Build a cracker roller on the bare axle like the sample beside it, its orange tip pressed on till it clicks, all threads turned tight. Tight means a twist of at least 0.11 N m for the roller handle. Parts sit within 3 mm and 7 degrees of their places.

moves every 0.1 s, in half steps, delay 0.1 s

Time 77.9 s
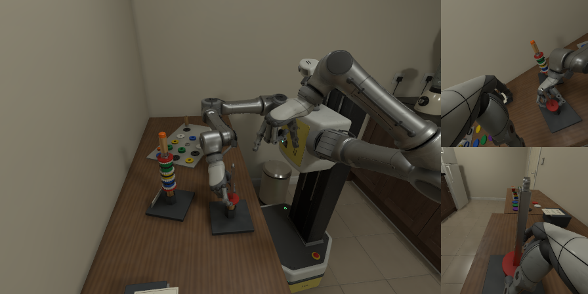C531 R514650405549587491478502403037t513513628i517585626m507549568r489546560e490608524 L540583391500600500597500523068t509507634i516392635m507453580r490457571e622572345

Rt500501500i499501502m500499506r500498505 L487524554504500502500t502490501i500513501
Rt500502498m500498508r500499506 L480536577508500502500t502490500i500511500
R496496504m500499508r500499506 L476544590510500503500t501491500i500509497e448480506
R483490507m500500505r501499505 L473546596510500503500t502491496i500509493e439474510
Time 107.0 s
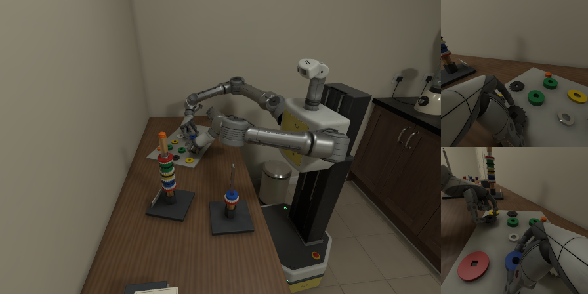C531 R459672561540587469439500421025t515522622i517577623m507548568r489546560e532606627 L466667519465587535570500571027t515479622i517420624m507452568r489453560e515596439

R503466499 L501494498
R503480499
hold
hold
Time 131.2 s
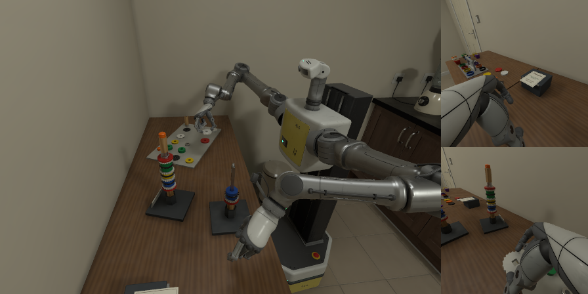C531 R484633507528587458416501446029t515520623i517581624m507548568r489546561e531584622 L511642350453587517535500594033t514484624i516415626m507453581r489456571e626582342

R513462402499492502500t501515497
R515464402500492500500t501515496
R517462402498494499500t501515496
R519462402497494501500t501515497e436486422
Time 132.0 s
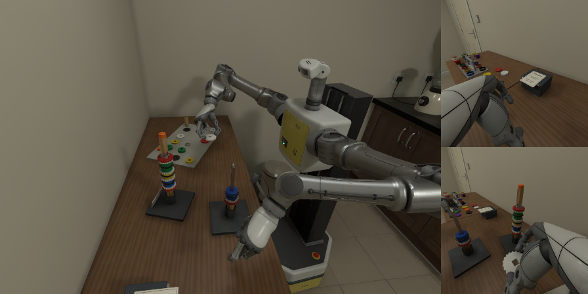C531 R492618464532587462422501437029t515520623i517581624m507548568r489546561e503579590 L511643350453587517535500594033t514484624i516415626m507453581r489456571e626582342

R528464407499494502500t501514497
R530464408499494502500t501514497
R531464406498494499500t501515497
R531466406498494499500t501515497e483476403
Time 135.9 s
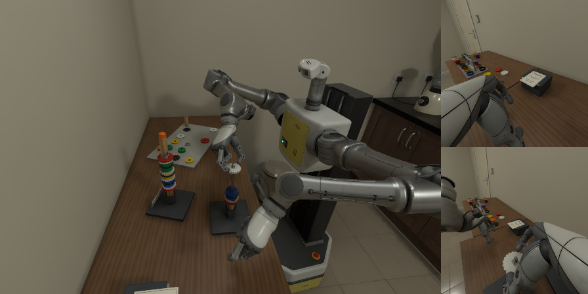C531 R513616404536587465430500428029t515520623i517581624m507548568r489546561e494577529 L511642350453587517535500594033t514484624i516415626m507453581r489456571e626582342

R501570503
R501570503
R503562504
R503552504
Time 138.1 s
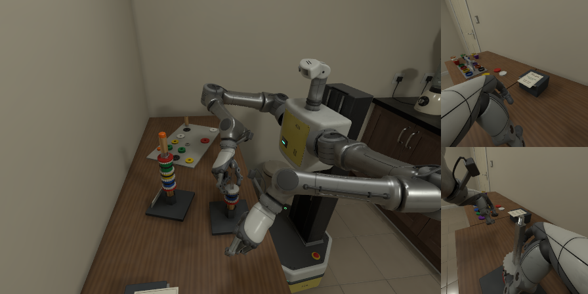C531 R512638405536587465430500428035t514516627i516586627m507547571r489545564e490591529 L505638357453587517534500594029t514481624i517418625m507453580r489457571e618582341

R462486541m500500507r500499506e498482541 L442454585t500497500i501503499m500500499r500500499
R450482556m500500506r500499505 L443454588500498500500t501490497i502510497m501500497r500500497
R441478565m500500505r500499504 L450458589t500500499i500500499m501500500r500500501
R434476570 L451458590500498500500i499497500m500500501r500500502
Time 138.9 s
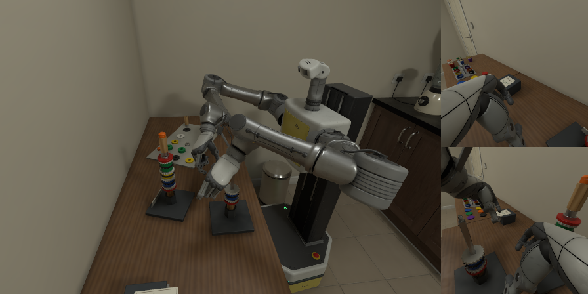C531 R489630429536586465430500428035t514516626i516586627m507547580r489544571e491584557 L485623392453587516532500595027t515479622i517420623m507453580r489457572e576575350

R432476574e516480559 L471480604
R432474574e514490554 L477484607
R434474575 L480492608500498500500
R434474575 L482500609
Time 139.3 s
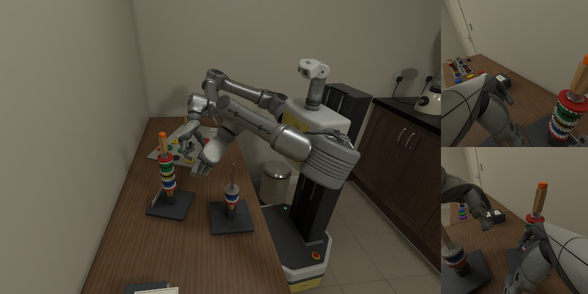C531 R474625445536586465430500428035t514516626i516586627m507547580r489544571e495581570 L478619414453587516531500595027t515479622i517420623m507453580r489457572e557571362

R432474574 L486508609
R434474575 L489514608499498502500
R435476573 L491522605e428496587
R435474573 L491528605e440482595
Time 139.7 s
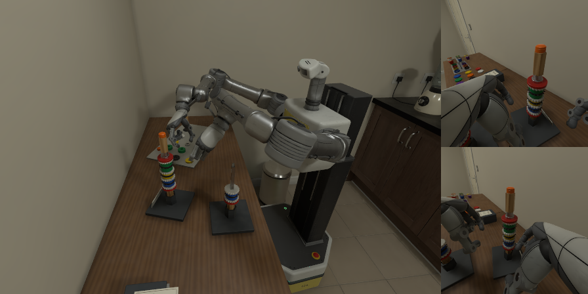C531 R460620460536586465430500428035t514516626i516586627m507547580r489544571e497583579 L475622437452587514529500596027t515479622i517420623m507453580r489457572e540570380

R435474573 L490534602502498501500e443490597
R436474571 L489538599
R441476565 L489546595e449512595
R448480555 L488552592501500498500e458508600
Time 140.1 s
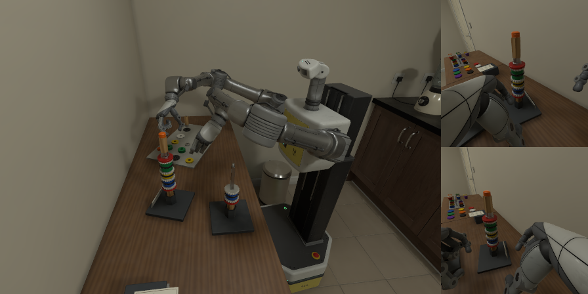C531 R446615476536586465430499428035t514516626i516586627m507547580r489544571e498585583 L472630459452587514528500596027t515479622i517420623m507453580r489457572e529569401

R464484540 L487554590e461520597
R479488525 L486556587502498501500
R490492511 L486560582
L484564581
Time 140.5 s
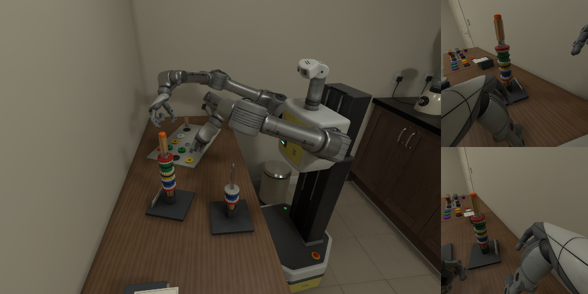C531 R438612484536586465430500428035t514516626i516586627m507547580r489544571e498586583 L468644480452587513526500596027t515479622i517420623m507453580r489457572e521575421

L483570576500500500500
L481572571
L482570560502498501500
R504498497 L484564546
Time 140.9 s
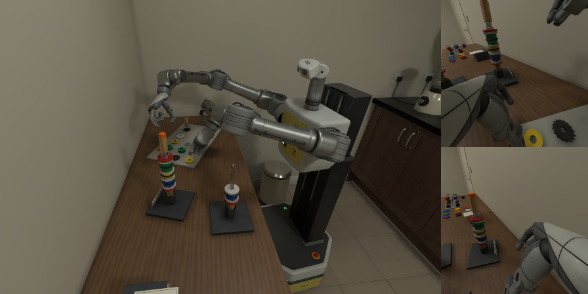C531 R438612484536587465430500428035t514516626i516586627m507547580r489544571e498586583 L464659496452587512525500597027t515479622i517420623m507453580r489457572e517587439

L488548525
L492532512
L496516503
hold
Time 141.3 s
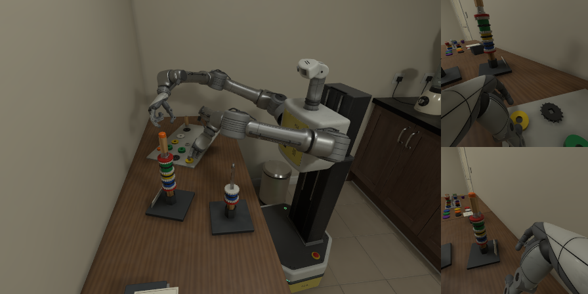C531 R438613484536587465430500428035t514516626i516586627m507547580r489544571e498586583 L462667500452587513525500597027t515479622i517420623m507453580r489457572e516593444

hold
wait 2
L502498496
R504498496 L503498495
L504498493
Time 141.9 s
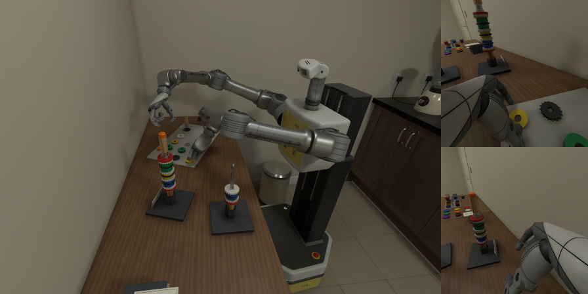C531 R438613484536587465430500428035t514516626i516586627m507547580r489544571e498586583 L462667500452587513525500597027t515479622i517420623m507453580r489457572e516593443

R504498496
hold
hold
hold
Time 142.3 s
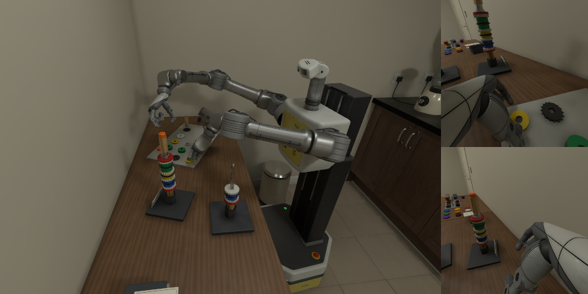C531 R438613484536587465430500428035t514516626i516586627m507547580r489544571e498586582 L462667499452587513525500597027t515479622i517420623m507453580r489457572e516593443

L493512501
L485526504499500502500
L487526503
L497516501
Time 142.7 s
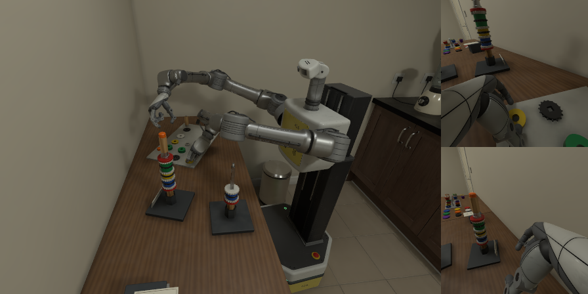C531 R438613484536587465430500428035t514516626i516586627m507547580r489544571e498586582 L459672500452587512525500597027t515479622i517420623m507453580r489457572e516596445

L503506499
R504496497
hold
Lt500498500i500501500
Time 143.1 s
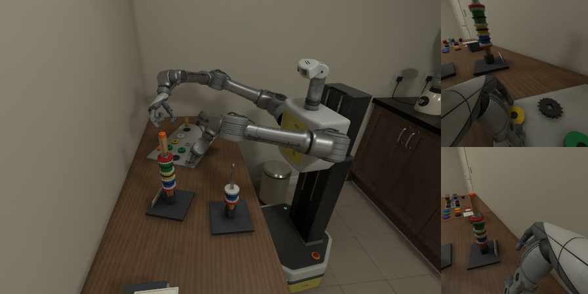C531 R438612484536587465430500428035t514516626i516586627m507547580r489544571e498586582 L459673500451587512525500597027t515479622i517420623m507453580r489457572e516597445

Lt501495500i501504500
hold
Lt501496500i501504500
Lt499500500i499500500
Lt500495499i500505499m500500499r500500499
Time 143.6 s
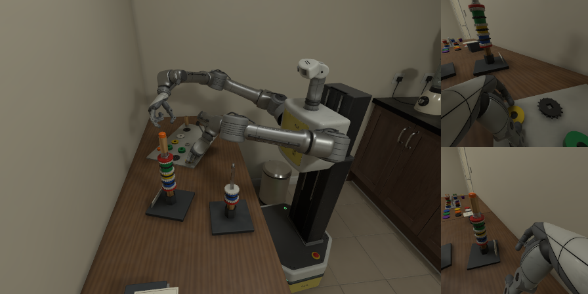C531 R438612484536587465430500428035t514516626i516586627m507547580r489544571e498586582 L459673500451587512525500597022t515476622i518423623m507453580r489457572e516597445

Lt500490498i501510497m500500497r500500497
Lt501486496i502514495m500500496
Lt501486496r500500497
Lt501485496m500500497r500500497
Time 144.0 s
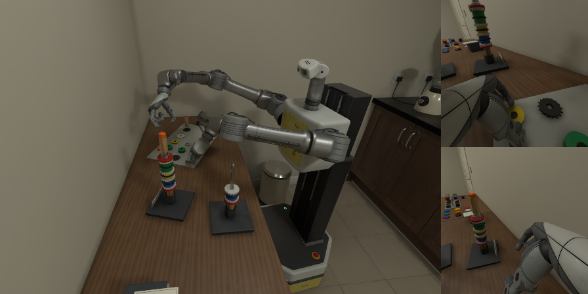C531 R438612484536587465430500428035t514516626i516586627m507547580r489544571e498586582 L459673500451587512525500597022t515476622i517423623m507453576r489457569e516597445

Lt501485496m500500497r500500497
Lt501485496m500500497r500500497
Lt501485496m500500497r500499497
Lt501485496m500500497r500499497
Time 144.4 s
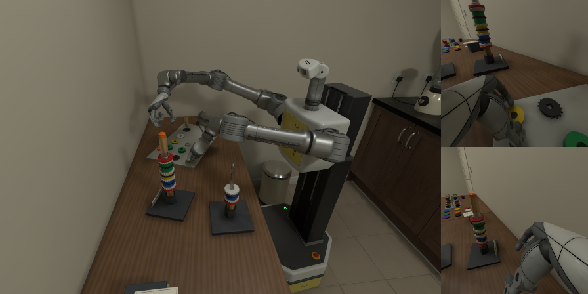C531 R438612484536587465430500428035t514516626i516586627m507547580r489544571e498586582 L459673500451587512525500597022t515476622i517423623m507453573r489457565e516597445

Lt501485496m500500497r500499497
L501496498t501485496m500499497
L501492498t501485496r500499498
L503484499t501485496m500499498
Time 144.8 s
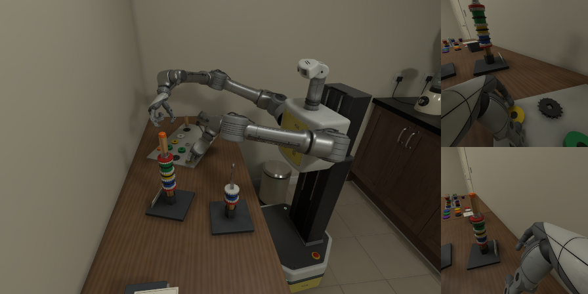C531 R438612484536587465430500428035t514516626i516586627m507547580r489544571e498586582 L459672500451587512525500597022t515476622i517423623m507452569r489455562e516596445

L503478499t501485496m500499499r500498499
L503468499t501485496
L503462499t501485496
L503474499t501485496
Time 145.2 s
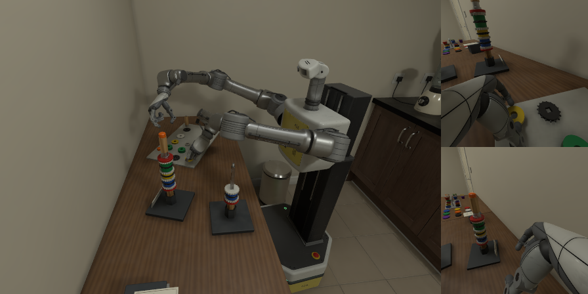C531 R438612484536587465430500428035t514516626i516586627m507547580r489544571e498586582 L459667500451586512525500597023t515476622i517423623m507451568r489453560e516593444

Lt501485496
Lt501485496
Lt501485496
L504494496t501485496
L509476487500504500500t501485496
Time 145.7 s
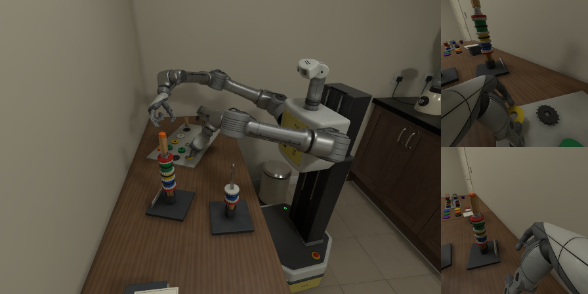C531 R438612484536587465430500428035t514516626i516586627m507547580r489544571e498586582 L459665500451587512525500597023t515476622i517423623m507451568r489453560e516592444

L516454472500508500500t501485496
L528438452500514500500t501485496
L537428434500518500500t500485496i502515495
L542428423500522500500t500485496
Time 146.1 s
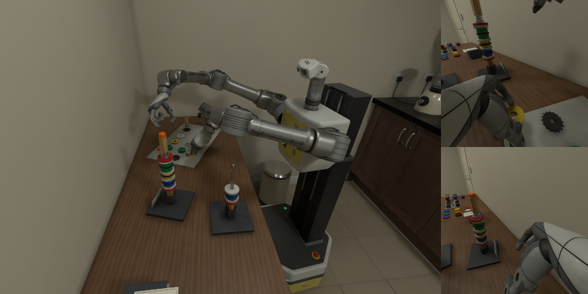C531 R438612484536586465430500428035t514516626i516586627m507547580r489544571e498586582 L463655493452586516533500594023t515476622i517423623m507451568r489453560e518581430

L544432419501522498500t500485496
L545436417501522498500t500485496
L545436417498522499500t500485496
L546436416498522499500t500485496
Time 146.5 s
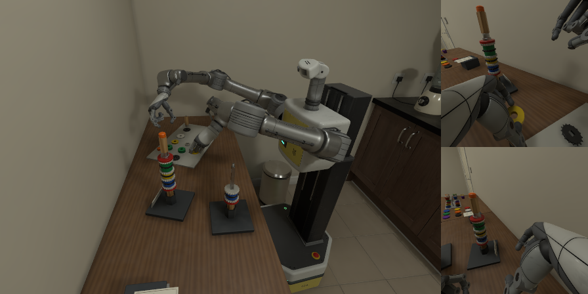C531 R438612483536587465430500428035t514516626i516586627m507547580r489544571e498586582 L473640474456586525550500587023t515476622i517423623m507451568r489453560e527569406

L546438416500522500500t500485496
L547442414501522498500t500485496
L547442414499522497500t500485496
L547442414498522499500t500485496
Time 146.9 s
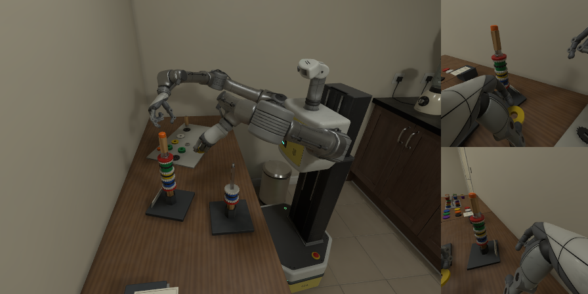C531 R438612483536587465430500428035t514516626i516586627m507547580r489544571e498586582 L482629459460586531562500579023t515476622i517423623m507451568r489453560e543563381

L549444415500522500500t500485496
L550446413500522500500t500485496
L548446412500522500500t500485496
L548450412500522500500t500485496
